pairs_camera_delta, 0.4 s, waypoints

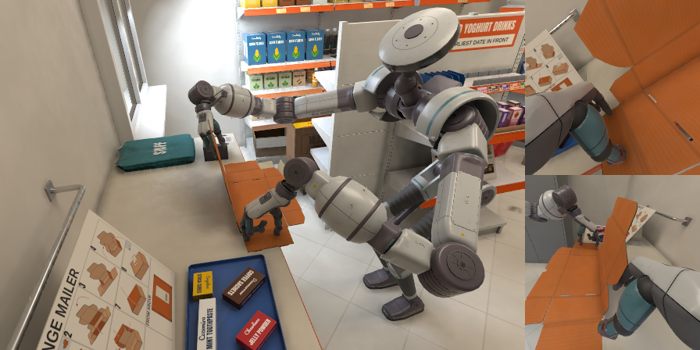R -178 -103 1329, 37 83 42, -19 51 -84, 50, tips 24 9 154, 22 106 157, 9 55 93. L -3 185 1020, 3 85 52, 97 -15 19, 51, tips 21 -9 153, 22 -106 155, 9 -54 93. Base. Camera 1509, -3 -86 -52

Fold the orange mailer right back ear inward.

R: position x=+1 y=+49 z=+20 rotation rx=-3.4 ry=+31.4 rz=+8.7 grip=+1 thumb thumb_x=-3 thumb_y=-1 thumb_z=-1 index index_x=-1 index_y=+0 index_z=-2 middle middle_x=+0 middle_y=-1 middle_z=-1 | L: position x=+2 y=+16 z=+10 rotation rx=-0.2 ry=-0.1 rz=+0.0 grip=+10 thumb thumb_x=+2 thumb_y=+8 thumb_z=+0 index index_x=+0 index_y=-3 index_z=-1 middle middle_x=+0 middle_y=+0 middle_z=+0 | base forward=+1 left=+0 turn_left=+0.0
